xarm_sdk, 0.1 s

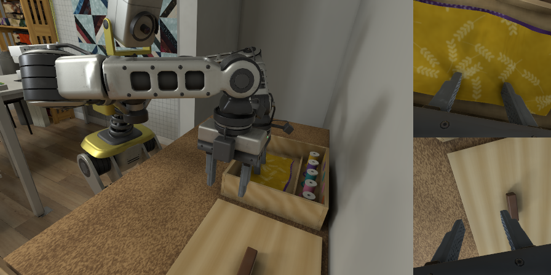R 546 -172 967, 0 0 -100, 98 17 0, 55. L 498 137 834, 15 3 -99, 17 -98 -1, 61. Base. Camera 714 -485 1241, -52 73 -44, 80 60 5
right.set_servo_cartesian([545.5, -172.3, 967.2, -179.9, -0.1, 100.0])
right.set_gripper_position(423)
left.set_servo_cartesian([497.9, 136.7, 834.5, -179.6, -9.0, 10.0])
left.set_gripper_position(471)
base.move(0.0, 0.0, 0.0)

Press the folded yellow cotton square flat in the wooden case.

left.set_servo_cartesian([491.8, 135.9, 833.5, -179.5, -8.5, 9.9])
base.move(0.0, 0.1, 0.0)
